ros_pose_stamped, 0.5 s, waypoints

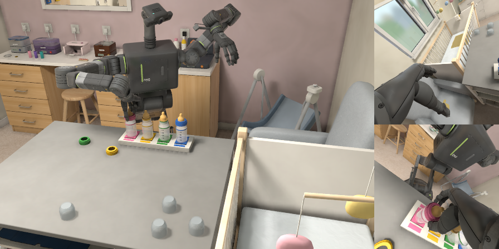R 411 -184 138, 0 0 -100, -88 48 0, 50, tips 15 15 124, 24 80 125, 6 79 126, -10 40 66, -21 39 60. L 401 288 346, 17 4 -98, -96 -20 -17, 96, tips 15 12 123, 21 -106 124, 4 -106 125, -13 -107 122, -28 -104 102. Base. Camera 1852 -320 848, -85 24 -47, 29 96 -2
right_pose: {position: {x: 0.4106, y: -0.1843, z: 0.1379}, orientation: {x: -0.508, y: 0.861, z: 0.000, w: 0.001}}
right_gripper: {position: 0.0502}
right_thumb: {thumb_x: 0.0149, thumb_y: 0.0146, thumb_z: 0.1245}
right_index: {index_x: 0.0236, index_y: 0.0801, index_z: 0.1251}
right_middle: {middle_x: 0.0064, middle_y: 0.0793, middle_z: 0.1256}
right_ring: {ring_x: -0.0098, ring_y: 0.0405, ring_z: 0.0656}
right_little: {little_x: -0.0214, little_y: 0.0389, little_z: 0.0595}
left_pose: {position: {x: 0.4007, y: 0.2883, z: 0.3463}, orientation: {x: -0.774, y: 0.627, z: -0.055, w: 0.068}}
left_gripper: {position: 0.0960}
left_thumb: {thumb_x: 0.0150, thumb_y: 0.0120, thumb_z: 0.1231}
left_index: {index_x: 0.0211, index_y: -0.1056, index_z: 0.1242}
left_middle: {middle_x: 0.0040, middle_y: -0.1062, middle_z: 0.1253}
left_ring: {ring_x: -0.0126, ring_y: -0.1069, ring_z: 0.1215}
left_little: {little_x: -0.0282, little_y: -0.1044, little_z: 0.1022}
base: {forward: 0.0000, left: 0.0000, turn_left: 0.000}

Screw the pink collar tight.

right_pose: {position: {x: 0.4105, y: -0.1847, z: 0.1297}, orientation: {x: -0.495, y: 0.869, z: 0.000, w: 0.001}}
right_gripper: {position: 0.0307}
right_thumb: {thumb_x: 0.0181, thumb_y: 0.0511, thumb_z: 0.1142}
right_index: {index_x: 0.0221, index_y: 0.0594, index_z: 0.1214}
right_middle: {middle_x: 0.0062, middle_y: 0.0600, middle_z: 0.1198}
right_ring: {ring_x: -0.0098, ring_y: 0.0405, ring_z: 0.0608}
right_little: {little_x: -0.0201, little_y: 0.0394, little_z: 0.0548}
left_pose: {position: {x: 0.4007, y: 0.2883, z: 0.3462}, orientation: {x: -0.774, y: 0.627, z: -0.055, w: 0.068}}
base: {forward: 0.0000, left: -0.0001, turn_left: 0.000}
